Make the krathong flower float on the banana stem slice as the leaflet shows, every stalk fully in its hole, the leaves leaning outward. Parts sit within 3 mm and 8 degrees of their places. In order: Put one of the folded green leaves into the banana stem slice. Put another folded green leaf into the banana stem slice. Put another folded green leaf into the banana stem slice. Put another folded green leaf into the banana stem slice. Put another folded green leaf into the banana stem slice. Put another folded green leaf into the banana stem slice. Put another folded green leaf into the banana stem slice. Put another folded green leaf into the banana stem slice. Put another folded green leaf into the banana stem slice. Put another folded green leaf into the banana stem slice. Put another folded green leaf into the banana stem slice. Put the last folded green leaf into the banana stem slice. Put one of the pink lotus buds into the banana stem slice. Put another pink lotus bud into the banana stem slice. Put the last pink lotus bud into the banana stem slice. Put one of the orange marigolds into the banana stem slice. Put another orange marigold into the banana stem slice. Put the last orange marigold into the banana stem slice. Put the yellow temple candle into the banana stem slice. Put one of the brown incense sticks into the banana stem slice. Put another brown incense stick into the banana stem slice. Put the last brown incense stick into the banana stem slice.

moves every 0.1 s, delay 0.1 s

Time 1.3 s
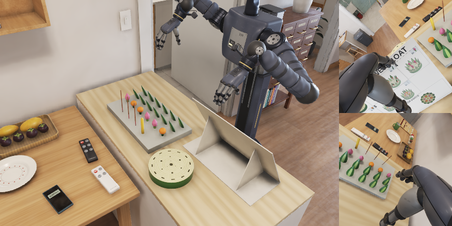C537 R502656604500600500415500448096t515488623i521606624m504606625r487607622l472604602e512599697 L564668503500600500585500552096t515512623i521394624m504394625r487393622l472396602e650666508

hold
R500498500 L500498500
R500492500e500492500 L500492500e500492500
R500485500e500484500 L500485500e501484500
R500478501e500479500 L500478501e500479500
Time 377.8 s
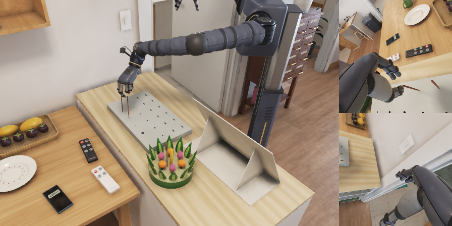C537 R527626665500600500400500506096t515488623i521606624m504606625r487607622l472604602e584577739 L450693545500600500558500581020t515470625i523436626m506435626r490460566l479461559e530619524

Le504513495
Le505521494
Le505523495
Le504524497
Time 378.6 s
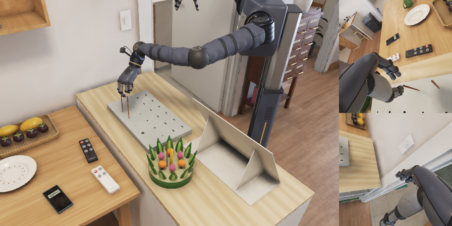C537 R527626665500600500400500506096t515488623i521606624m504606625r487607622l472604602e584577739 L450692545500600500558500581020t515470625i523436626m506435626r490460566l479461559e533637522

Le505523505
Le505524507
Le505524509
Le505523510
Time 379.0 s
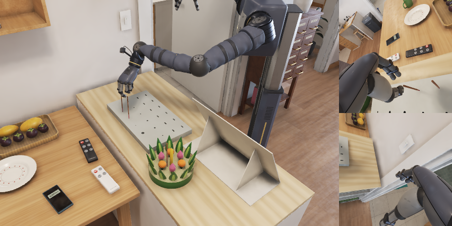C537 R527626665500600500400500506096t515488623i521606624m504606625r487607622l472604602e584577739 L450693545500600500558500581020t515470625i523436626m506435626r490460566l479461559e535647524

Le505522511
Le505522513
Le505521515
Le505518515
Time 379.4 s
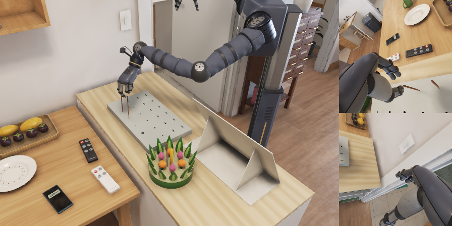C537 R527626665500600500400500506096t515488623i521606624m504606625r487607622l472604602e584577739 L450692545500600500558500581020t515470625i523436626m506435626r490460566l479461559e537656530

hold
hold
hold
L501506502t500498500i500502500m500502500
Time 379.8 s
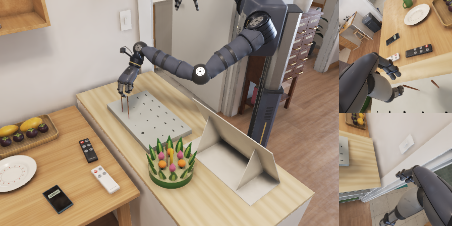C537 R527626665500600500400500506096t515488623i521606624m504606625r487607622l472604602e584577739 L450693545500600500558500581020t515470625i523436626m506435626r490460566l479461559e538658532

L502512504i500502499m500501499r500500499
L502515504t500497500i500504500m500504500r499500500
L501515502i500502500m500501500
L500514501r500500499l500500499
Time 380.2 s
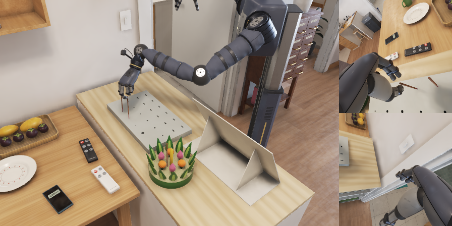C537 R527626665500600500400500506096t515488623i521606624m504606625r487607622l472604602e584577739 L451697546500600500558500581015t515468625i523439626m506438625r490460566l479461559e539661533

L500512500t500499500m500501500r501500500l501500500
L501509500m500502500
L501506500r500500501l500500501
L500502500
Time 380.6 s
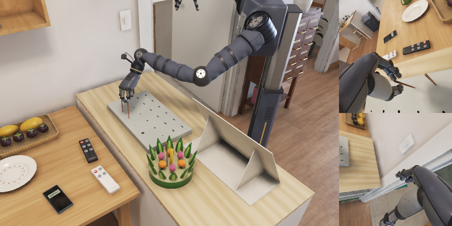C537 R527626665500600500400500506096t515488623i521606624m504606625r487607622l472604602e584577739 L451702546500600500558500581013t515467625i523439626m506439625r491460566l479461559e539662534

hold
hold
Lt500495500i500506500m500505500
hold
Lt500495500i500506500m500505500
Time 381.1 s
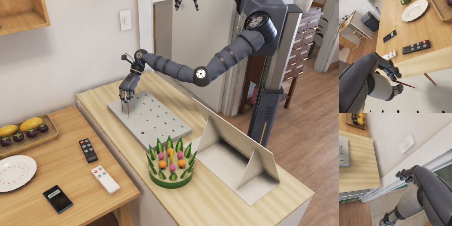C537 R527626665500600500400500506096t515488623i521606624m504606625r487607622l472604602e584577739 L451703546500600500558500581008t515465625i523442626m506442626r490460566l478461560e539662534

Lt500495500i500506500m500506500
Lt500495500
L501500499t500498499i500503499m500501499
Lt500497499i500503499m500501499r500500499l501500499
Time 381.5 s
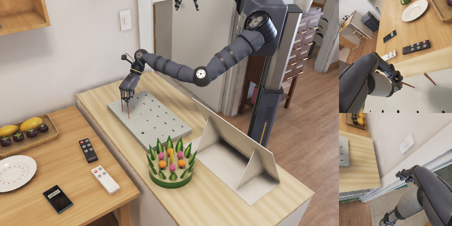C537 R527626665500600500400500506096t515488623i521606624m504606625r487607622l472604602e584577739 L451702546500600500558500581000t515460625i524448626m506448626r490460566l478461560e540662534

L501499499i500503499m500502499
L501496500m500502500
L501493500r500500499l500500499
L500491500
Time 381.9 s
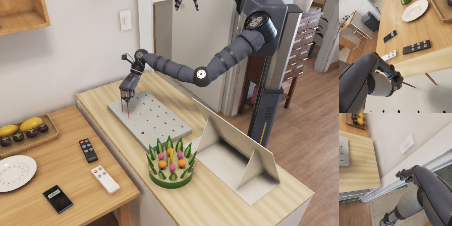C537 R527626665500600500400500506096t515488623i521606624m504606625r487607622l472604602e584577739 L451701546500600500558500581000t515458624i524450625m506449625r490460565l479461559e540662533

L500490500
L500491500
hold
hold
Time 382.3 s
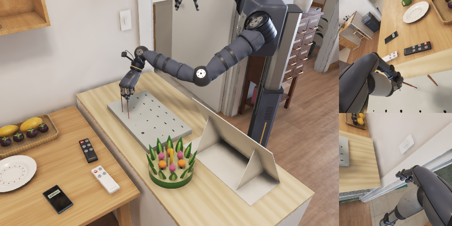C537 R527626665500600500400500506096t515488623i521606624m504606625r487607622l472604602e584577739 L451698546500600500558500581000t515458624i524451625m506449625r490460565l479461558e539661533

hold
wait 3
L501501501
hold
L500500500
